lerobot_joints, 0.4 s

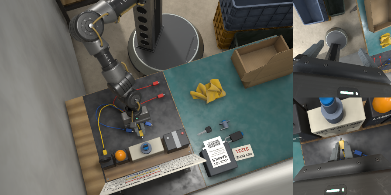R joints 71 123 -113 101 -23 -12 -62, 141 -800 60, 32 -41 -86, -79 -61 0, 14. L joints 151 -7 -118 104 -36 50 -149, 385 -45 371, 0 0 -100, 0 -100 0, 110. Torso joints 724. Base. Camera 310 -1034 1301, -15 30 -94, 94 34 -4
{"right_j1.pos": 71.1, "right_j2.pos": 122.9, "right_j3.pos": -112.8, "right_j4.pos": 101.3, "right_j5.pos": -22.9, "right_j6.pos": -12.2, "right_j7.pos": -62.4, "right_grip.pos": 13, "left_j1.pos": 151.4, "left_j2.pos": -7.0, "left_j3.pos": -118.2, "left_j4.pos": 104.0, "left_j5.pos": -35.5, "left_j6.pos": 50.1, "left_j7.pos": -149.0, "left_grip.pos": 100, "t1.pos": 724.1, "forward.pos": 0.0, "left.pos": 0.0, "turn_left.pos": 0.0}

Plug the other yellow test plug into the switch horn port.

{"right_j1.pos": 71.2, "right_j2.pos": 122.1, "right_j3.pos": -112.8, "right_j4.pos": 100.3, "right_j5.pos": -22.9, "right_j6.pos": -11.8, "right_j7.pos": -62.2, "right_grip.pos": 0, "left_j1.pos": 151.3, "left_j2.pos": -7.0, "left_j3.pos": -118.2, "left_j4.pos": 104.0, "left_j5.pos": -35.5, "left_j6.pos": 50.2, "left_j7.pos": -149.0, "left_grip.pos": 100, "t1.pos": 724.1, "forward.pos": 0.0, "left.pos": 0.0, "turn_left.pos": 0.0}
